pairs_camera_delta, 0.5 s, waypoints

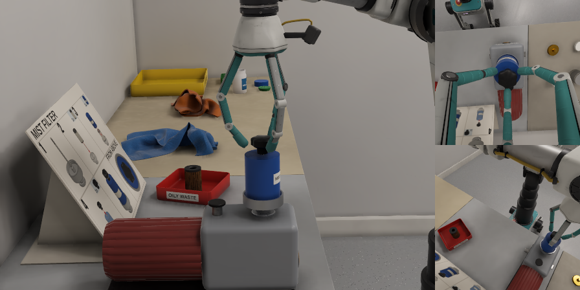R 72 -8 1078, 4 96 29, -59 26 -77, 44, tips 0 -28 200, 24 14 200, -25 14 199. Camera 577, -3 -95 -30

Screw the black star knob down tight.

position x=+0 y=+0 z=+0 rotation rx=+0.3 ry=+5.9 rz=+1.9 grip=-26 thumb thumb_x=+0 thumb_y=+6 thumb_z=+0 index index_x=-9 index_y=-5 index_z=+0 middle middle_x=+9 middle_y=-5 middle_z=+0
